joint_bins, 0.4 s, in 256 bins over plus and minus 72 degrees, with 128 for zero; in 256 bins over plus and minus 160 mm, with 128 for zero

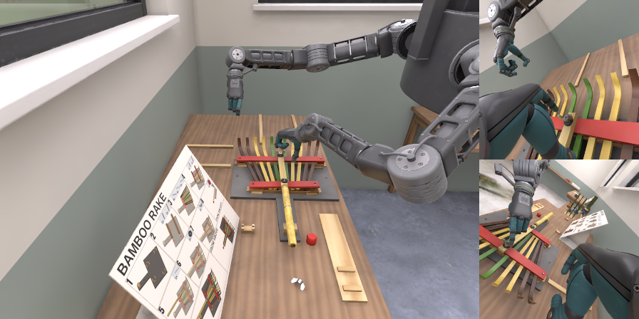R joints 68 20 -52 46 89 -84 -73, 665 -153 180, 0 0 -100, 0 100 0, 25, tips 16 19 106, 16 75 108, 6 43 74, -10 40 66. L joints 53 38 -82 109 34 -40 32, 479 -20 81, 13 -17 -98, -62 75 -21, 52, tips 15 -1 124, 15 -93 126, 6 -43 75, -10 -41 66. Torso joints 397. Base. Camera 621 937 650, 3 -84 -54, -100 -4 0

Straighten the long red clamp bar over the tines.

128 128 128 128 128 128 128 66 128 128 128 128 128 128 128 128 128 128 128 128 137 128 117 132 150 130 104 74 129 116 114 128 139 115 128 128 128 128 128 128 128 128 128 128
